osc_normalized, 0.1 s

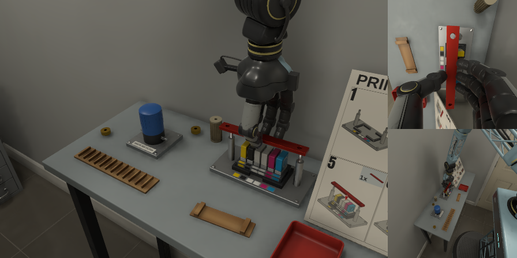R 543 -437 127, 5 -1 -100, 99 -13 5, 16, tips 0 -23 175, 30 16 177, 0 17 177, -30 17 178. Camera -22 -605 536, 71 42 -56, 47 -88 -6

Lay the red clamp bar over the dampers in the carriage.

[0.006, -0.001, 0.000, 0.000, 0.000, 0.000, 0.98, 0.000, 0.000, 0.000, 0.000, 0.000, 0.000, 0.000, 0.000, 0.000, 0.000, 0.000, 0.000]
